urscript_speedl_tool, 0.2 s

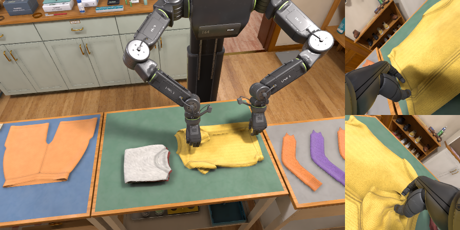R 71 869 565, -2 98 19, 9 19 -98, 10, tips 13 23 104, 12 55 105, 5 36 63, -8 34 55, -18 33 50. L 335 870 620, -2 98 18, -9 -19 98, 10, tips 13 -23 105, 12 -56 106, 6 -36 62, -8 -34 55, -18 -33 50. Base. Camera 1695, -3 77 64, 100 4 0

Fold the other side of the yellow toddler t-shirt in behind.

speedl(in_tool([0.007, 0.074, -0.045, -0.41, 0.01, 0.00]), a=5) # right
rq_move(221) # right
set_thumb([0.000, 0.000, 0.000]) # right
set_index([0.000, 0.000, 0.000]) # right
set_middle([0.000, 0.000, 0.000]) # right
set_ring([0.000, 0.000, 0.000]) # right
set_little([0.000, 0.000, 0.000]) # right
speedl(in_tool([-0.004, -0.066, -0.049, 0.44, 0.03, 0.01]), a=5) # left
rq_move(223) # left
set_thumb([0.000, 0.000, 0.000]) # left
set_index([0.000, 0.000, 0.000]) # left
set_middle([0.000, 0.000, 0.000]) # left
set_ring([0.000, 0.000, 0.000]) # left
set_little([0.000, 0.000, 0.000]) # left
set_base([0.000, 0.000, 0.00])
